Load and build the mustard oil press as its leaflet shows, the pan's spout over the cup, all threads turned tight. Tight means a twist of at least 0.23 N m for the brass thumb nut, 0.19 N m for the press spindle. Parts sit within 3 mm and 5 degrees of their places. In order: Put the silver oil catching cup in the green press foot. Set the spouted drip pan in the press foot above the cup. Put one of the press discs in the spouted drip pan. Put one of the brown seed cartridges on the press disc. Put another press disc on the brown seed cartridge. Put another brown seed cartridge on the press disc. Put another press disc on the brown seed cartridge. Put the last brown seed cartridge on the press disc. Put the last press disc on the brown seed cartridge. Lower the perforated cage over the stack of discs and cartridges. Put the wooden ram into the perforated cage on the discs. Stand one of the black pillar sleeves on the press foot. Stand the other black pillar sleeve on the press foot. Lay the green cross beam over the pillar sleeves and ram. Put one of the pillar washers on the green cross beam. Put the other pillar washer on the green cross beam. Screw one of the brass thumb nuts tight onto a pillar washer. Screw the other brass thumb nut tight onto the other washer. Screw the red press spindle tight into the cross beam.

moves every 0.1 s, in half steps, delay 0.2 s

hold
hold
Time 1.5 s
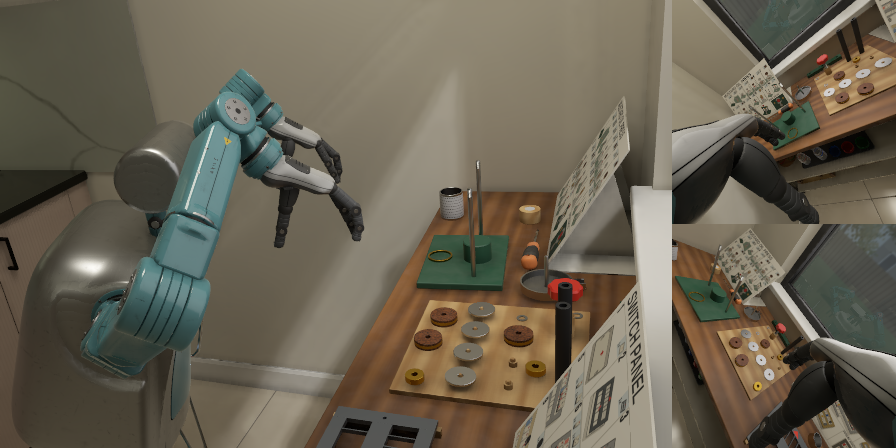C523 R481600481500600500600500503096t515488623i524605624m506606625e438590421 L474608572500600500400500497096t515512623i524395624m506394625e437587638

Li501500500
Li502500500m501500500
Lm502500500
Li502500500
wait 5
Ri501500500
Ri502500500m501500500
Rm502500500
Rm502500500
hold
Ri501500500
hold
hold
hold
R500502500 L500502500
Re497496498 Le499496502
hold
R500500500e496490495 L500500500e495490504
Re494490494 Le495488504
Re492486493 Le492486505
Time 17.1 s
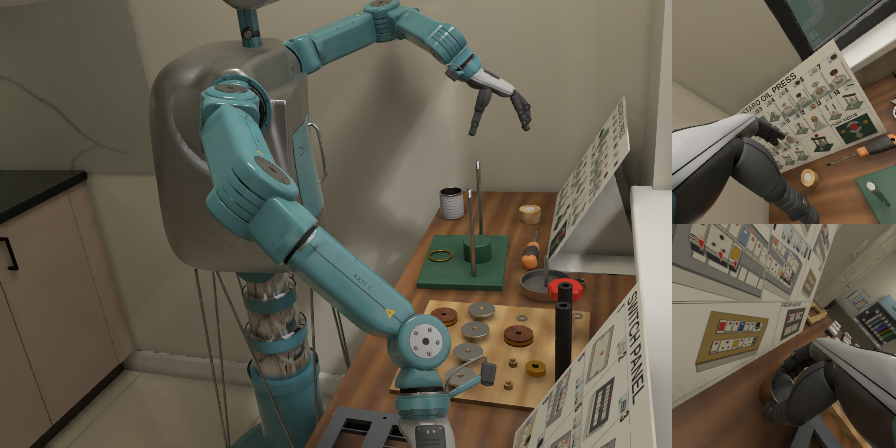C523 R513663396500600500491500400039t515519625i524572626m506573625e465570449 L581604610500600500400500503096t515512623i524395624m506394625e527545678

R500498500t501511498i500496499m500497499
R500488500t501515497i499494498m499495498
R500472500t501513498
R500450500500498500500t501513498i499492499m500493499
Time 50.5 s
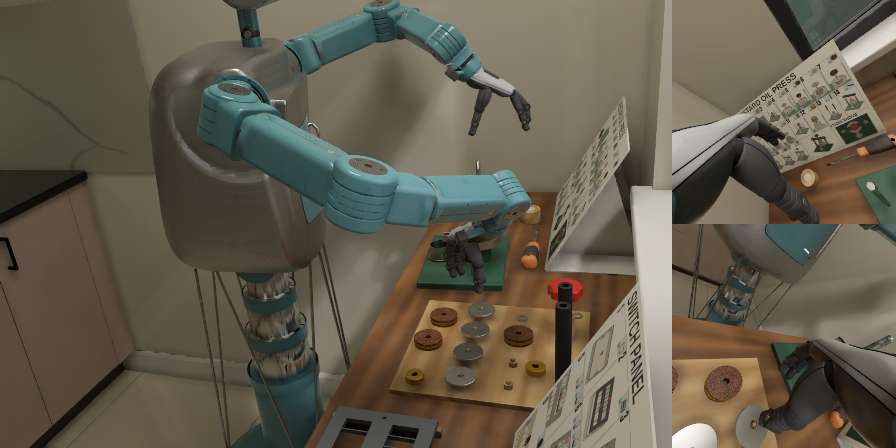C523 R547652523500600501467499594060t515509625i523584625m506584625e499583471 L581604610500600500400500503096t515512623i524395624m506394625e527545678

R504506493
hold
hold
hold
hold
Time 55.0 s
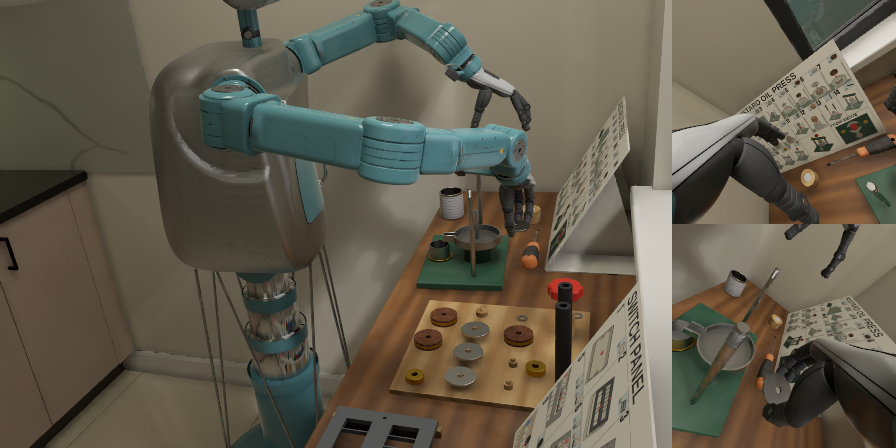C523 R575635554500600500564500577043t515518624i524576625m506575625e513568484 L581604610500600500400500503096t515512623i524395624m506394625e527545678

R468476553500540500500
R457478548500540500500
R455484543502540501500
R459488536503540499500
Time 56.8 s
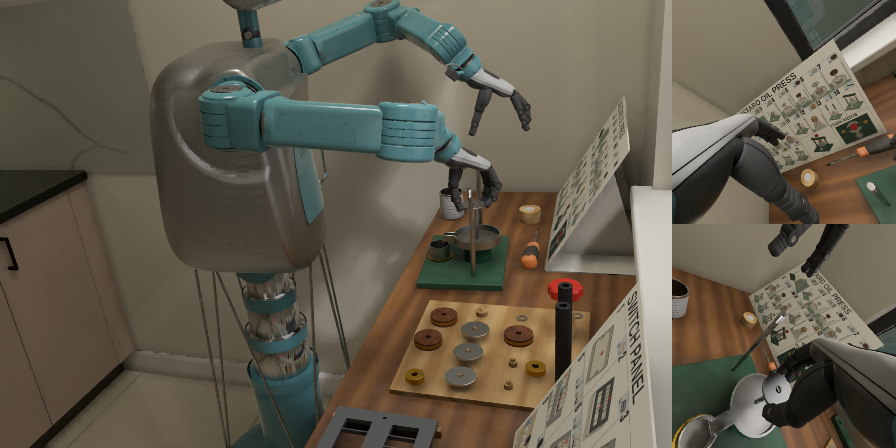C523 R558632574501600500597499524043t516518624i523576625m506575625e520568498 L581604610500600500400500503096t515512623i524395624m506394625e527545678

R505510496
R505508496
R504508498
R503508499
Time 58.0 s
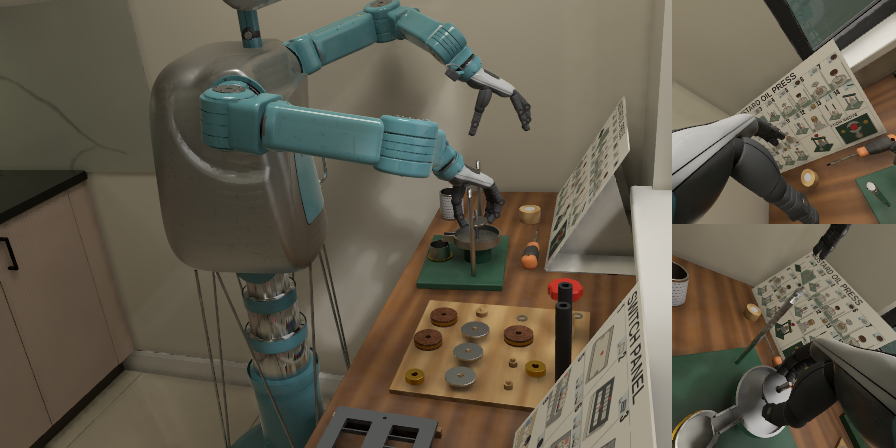C523 R559644574500600500597500524043t516518624i524576625m506575625e519577499 L581604610500600500400500503096t515512623i524395624m506394625e527545678

R500512500
hold
hold
R500500500t500509499i499495500m500496499
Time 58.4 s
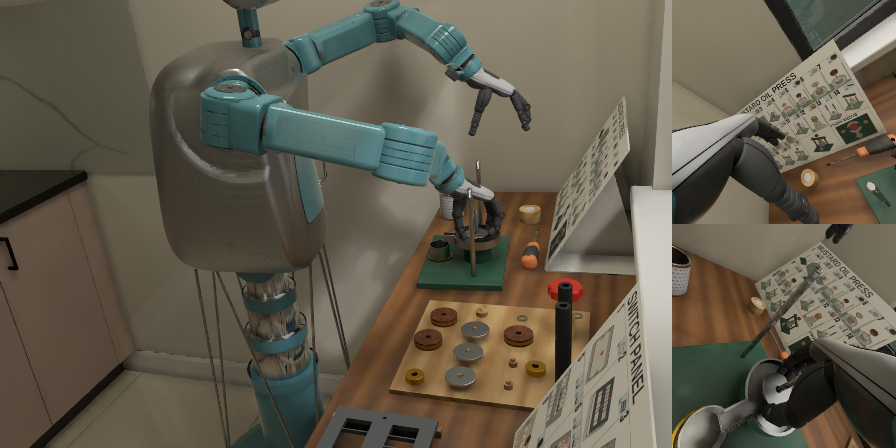C523 R559649574500600500597500524043t516518624i524576625m506575625e519578499 L581604610500600500400500503096t515512623i524395624m506394625e527545678

Rt500503500i500498500m500499500
Rt500499500i500501500m500501500
R500496500t500499500i500501500m500501500
R500480500t500498500i500502500m500502500
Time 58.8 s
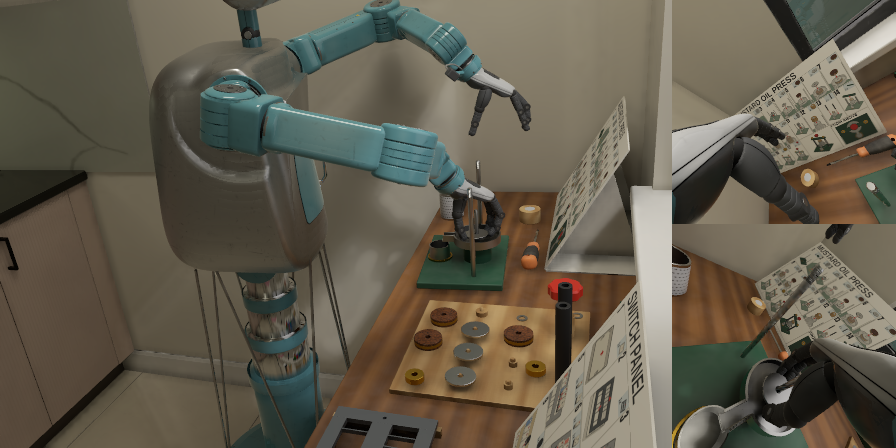C523 R559649574501600500597499524045t515516625i524576625m506576625e519578499 L581604610500600500400500503096t515512623i524395624m506394625e527545678

R500458500t500498500i500503500m500502500
R500440500t500496500i500504500m500504500
R500432500t500497500
R500428500e506452494
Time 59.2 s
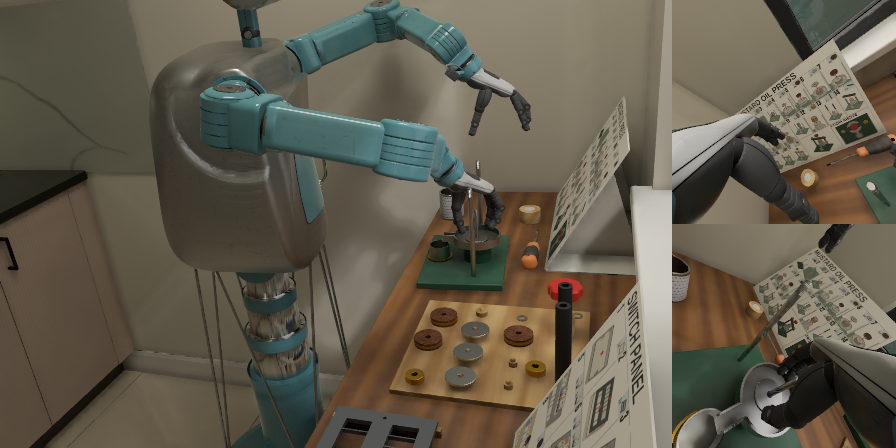C523 R559641574501600500597499524050t515514624i524579625m507579625e519574498 L581604610500600500400500503096t515512623i524395624m506394625e527545678

R498428499499498502500
R488442497499496502500
R474462493500494500500
R446486488500490500500
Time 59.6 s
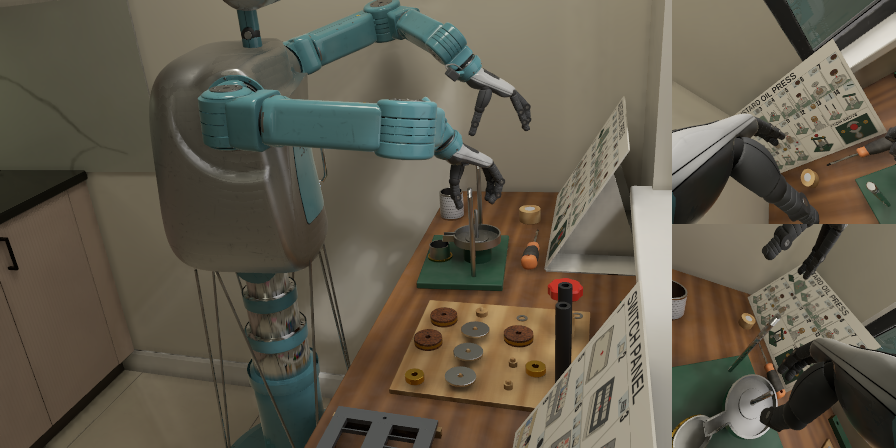C523 R558627574500600500597500525054t515512624i524581625m507581625e520565496 L581604610500600500400500503096t515512623i524395624m506394625e527545678

R423504481500486500500e485500467
R408522474499486502500e482508461
R407532469499486502500e478518459
R416540454499486502500e468526445
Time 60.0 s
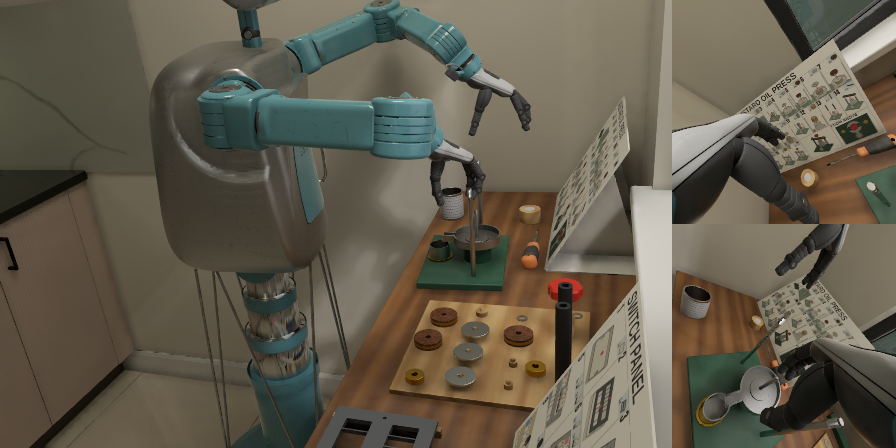C523 R544627570501600500594499534054t515512624i524581625m507581625e517565489 L581604610500600500400500503096t515512623i524395624m506394625e527545678

R431544437500486500500e454524430
R453548420500486500500e439516416
R472548411499484502500
R491546403499484502500
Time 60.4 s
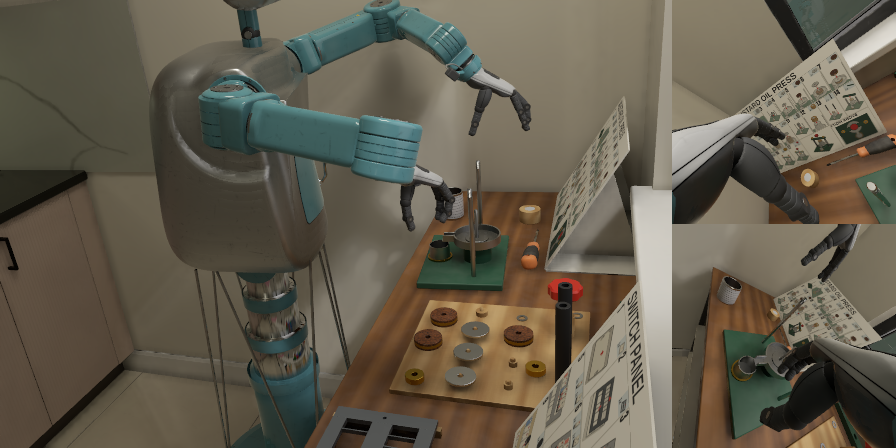C523 R529636558501600500590499543054t515512624i524581625m507581625e507570476 L581604610500600500400500503096t515512623i524395624m506394625e527545678

R502544401501486503500
R509544400502486501500e417484436
R514544401500486500500
R515544406498486499500
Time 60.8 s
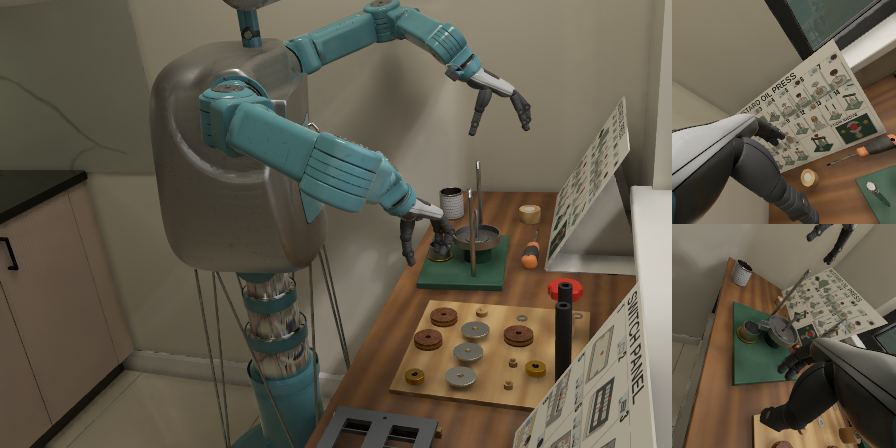C523 R528644540500600500586500551054t515512624i524581625m507581625e494570462 L581604610500600500400500503096t515512623i524395624m506394625e527545678

R512542414500488500500
R510536434e465502484
R508528456500498500500e481508493
R503516480e492506498
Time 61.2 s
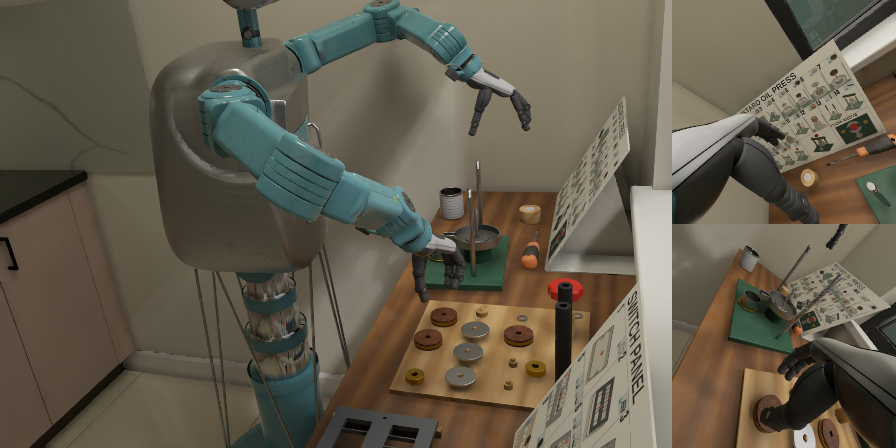C523 R531654520501600500580499559054t515512624i524581625m507581625e479567453 L581604610500600500400500503096t515512623i524395624m506394625e527545678

R501504494e497500498
hold
hold
hold
Ri500501500m500501500
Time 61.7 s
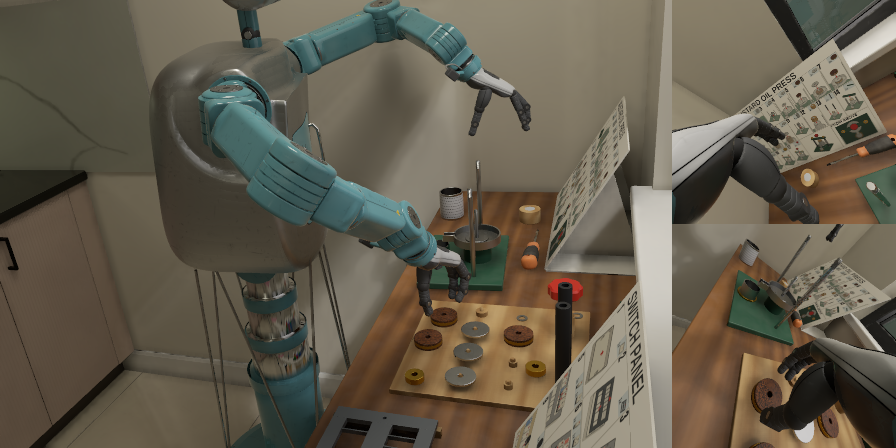C523 R532656517500600500580500560054t515512624i524581625m507581625e478568453 L581604610500600500400500503096t515512623i524395624m506394625e527545678

R502502501
R502516501
R500532500
R499534502
R500526500
R500514500
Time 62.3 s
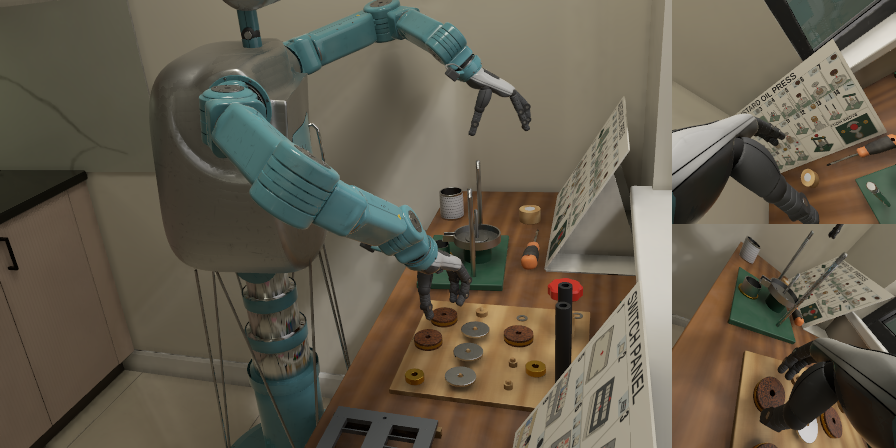C523 R532660517500600500580500560055t515512624i524582625m507582625e479571454 L581604610500600500400500503096t515512623i524395624m506394625e527545678

hold
hold
hold
Rt500505500i500495500m500495500
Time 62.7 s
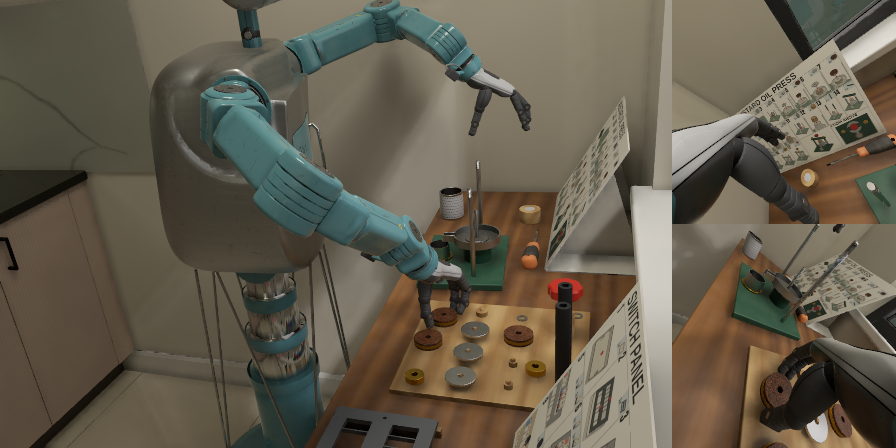C523 R532663518500600500580500560055t515512624i524582625m507582625e479572454 L581604610500600500400500503096t515512623i524395624m506394625e527545678

hold
Rt500505500i500495500m500495500
Rt500504500i500495500m500495500
Rt500499500i500495500m500499500
Ri500499500
Rt500507499i500498499m500498499
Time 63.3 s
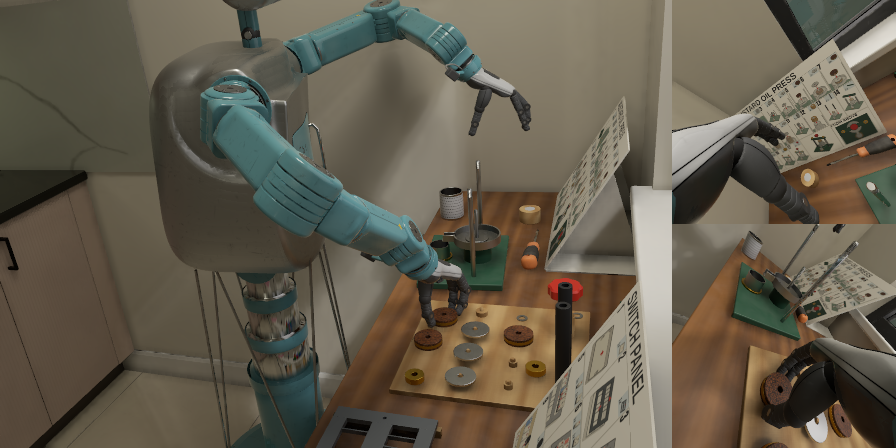C523 R532663518500600500580500560045t515516625i524576626m507576625e479572454 L581604610500600500400500503096t515512623i524395624m506394625e527545678

Rt501514498i499496499m500495499
Rt501518497i499494499m500493498
R500498500i499493499m500492498
R500486500i499491499m500491498
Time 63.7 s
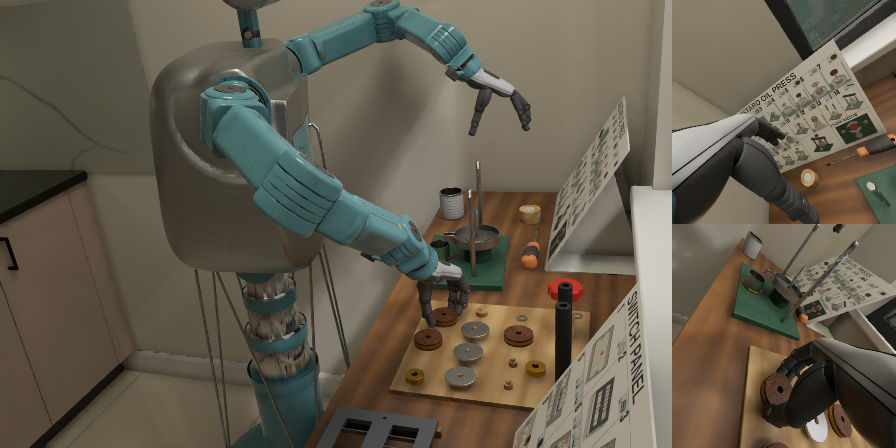C523 R532663517500600500580500560043t515518624i524575625m507576625e479572454 L581604610500600500400500503096t515512623i524395624m506394625e527545678

R499474502
R499466509
R498464522t501516497i499492499
R496460549500502500500
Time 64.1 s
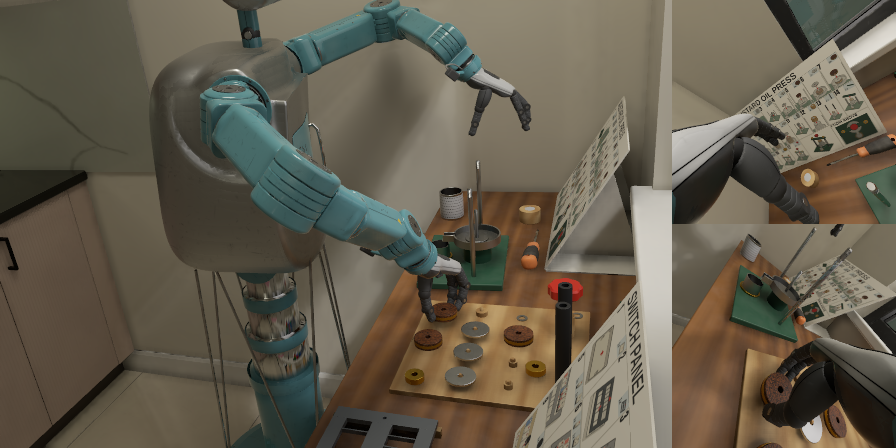C523 R532659518500600500580500560042t515518624i524575625m507575625e479571454 L581604610500600500400500503096t515512623i524395624m506394625e527545678

R494456576
R491454593499504502500e555504529
R488454600500504500500e568506542
R489454603500504500500
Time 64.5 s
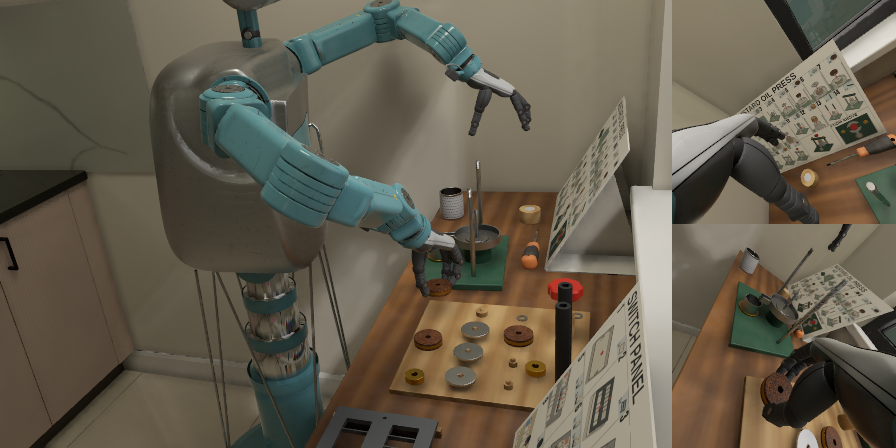C523 R531651529500600500581500559042t515518624i524575626m507575625e482570455 L581604610500600500400500503096t515512623i524395624m506394625e527545678

R493454604500504500500
R502454604500504500500
R511454601e579494581
R533452592500504500500e573480584
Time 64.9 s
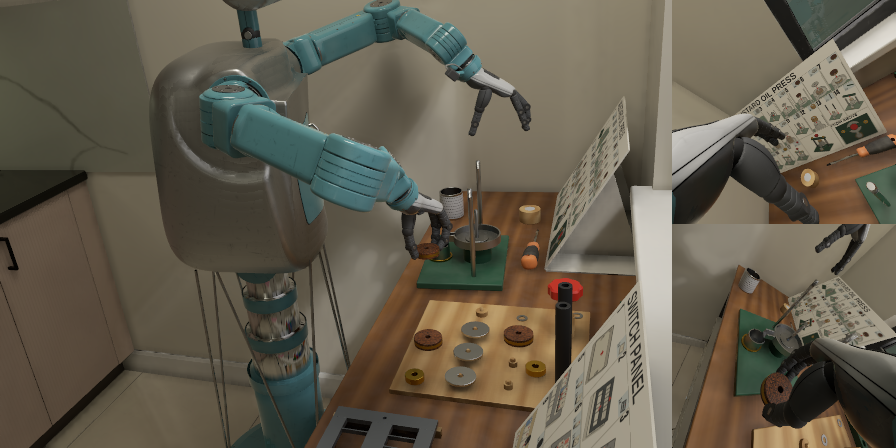C523 R529640553500600500583500556042t515518624i524575626m507575625e501572469 L581604610500600500400500503096t515512623i524395624m506394625e527545678

R553452582e560472579
R576458560501504498500e543470561
R592464537503504499500
R599476522
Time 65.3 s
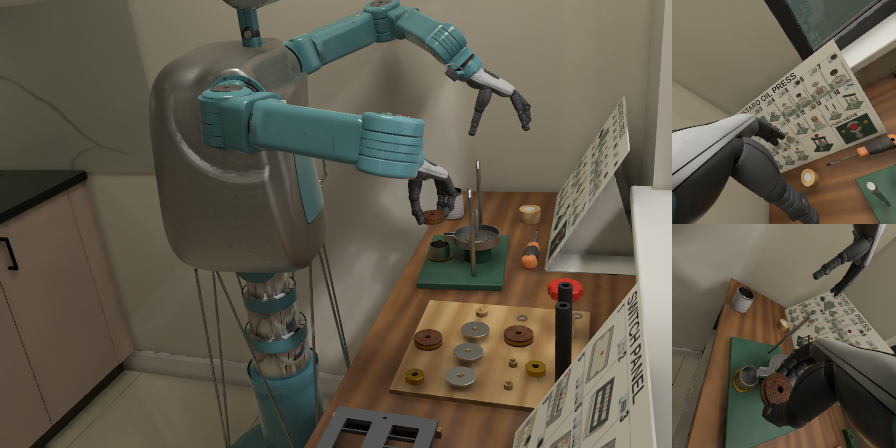C523 R540631570500600500584500554042t515518624i524575626m507575625e514567485 L581604610500600500400500503096t515512623i524395624m506394625e527545678

R593488517500504500500
R566508510
R536522506501502498500
R513520501
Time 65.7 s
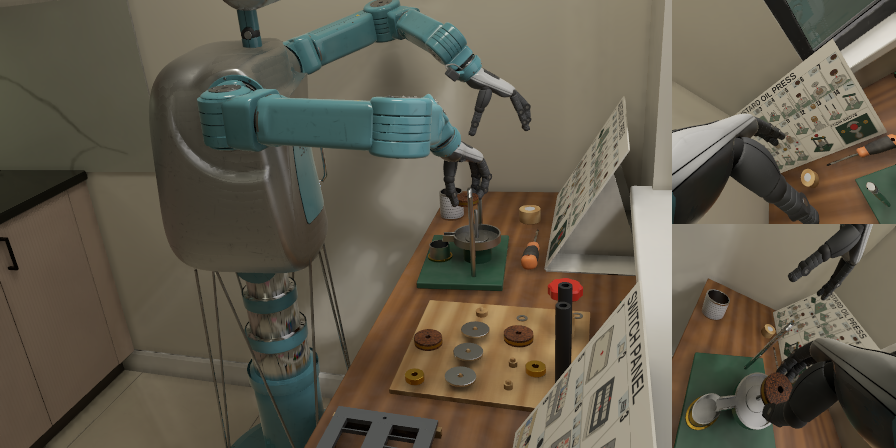C523 R558628574499600500586501551042t515518624i524575626m507575625e518564492 L581604610500600500400500503096t515512623i524395624m506394625e527545678

hold
hold
hold
hold
hold
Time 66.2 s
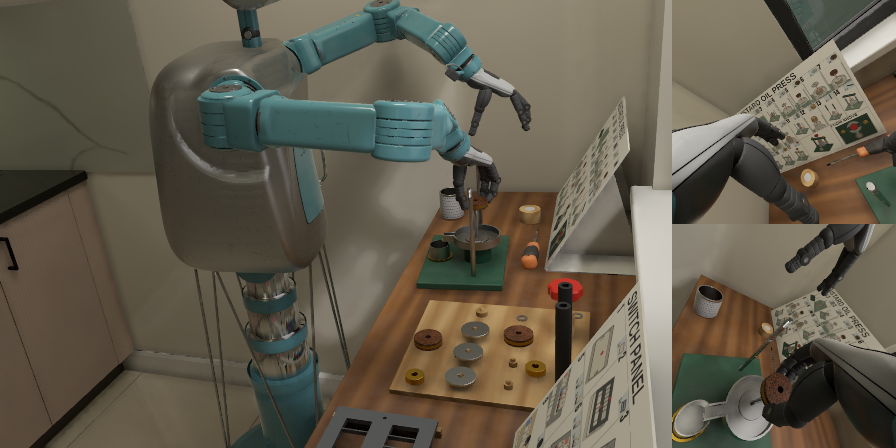C523 R559631574500600500586500551042t515518624i524575626m507575625e518566492 L581604610500600500400500503096t515512623i524395624m506394625e527545678

hold
R498506499
R498510499
R498516499
R499520497e501504503
R500534500
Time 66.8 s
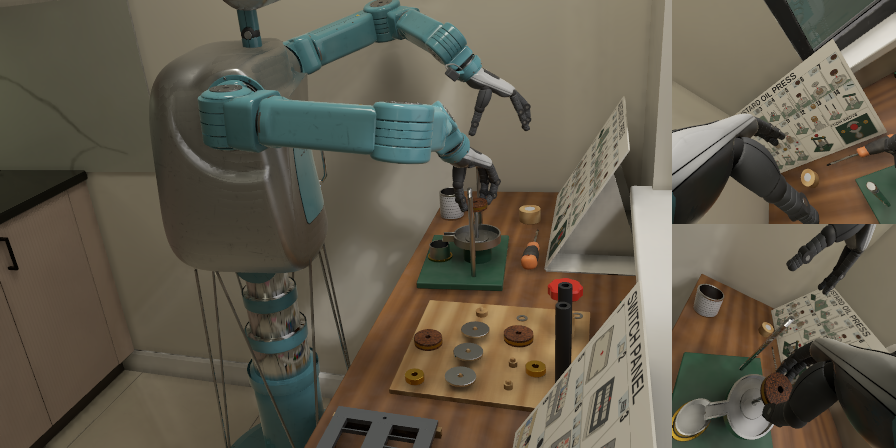C523 R559632574500600500586500551042t515518624i524575626m507575625e518568492 L581604610500600500400500503096t515512623i524395624m506394625e527545678

R500546500
R500554500
R500554500
R499544502
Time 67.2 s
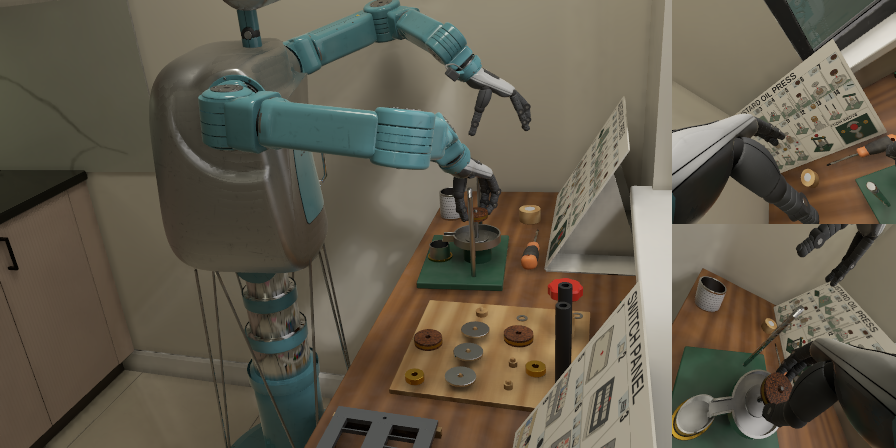C523 R559638574500600500586500551042t515518624i524575626m507575625e518570493 L581604610500600500400500503096t515512623i524395624m506394625e527545678

R500532500
R500516500
hold
hold
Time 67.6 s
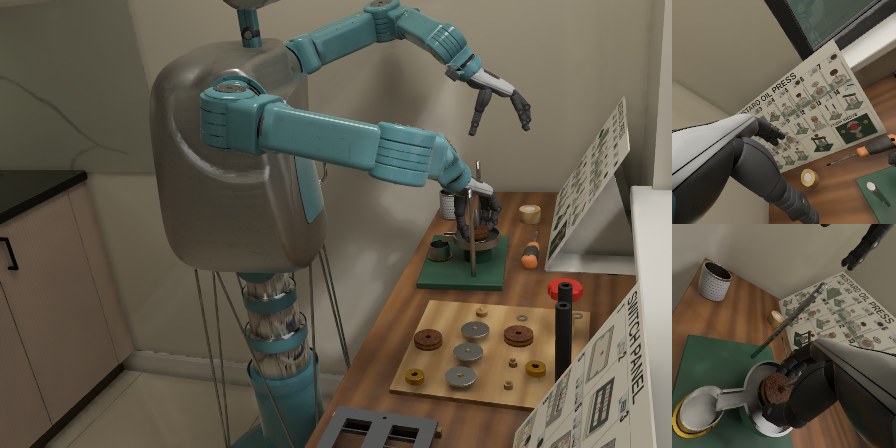C523 R559648574500600500586500551042t515518624i524575626m507575625e517577495 L581604610500600500400500503096t515512623i524395624m506394625e527545678

Rt501512498i499494499m499493498
Rt500504500i500498500m500498500
Rt500499500i500501500m500501500
R500496500t500499500
R500478500t500499500i500502500m500502500
R500456500t500498500i500503500m500502500e505468496
